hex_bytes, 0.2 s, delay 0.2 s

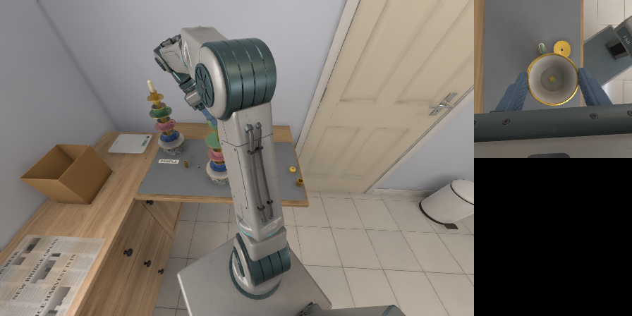R -81 363 537, 49 87 -4, 4 -7 -100, 65. Base. Head -31 48. Camera 1553, 0 74 67, 100 0 0

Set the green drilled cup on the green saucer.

7677E79118008008007BA800800800800800
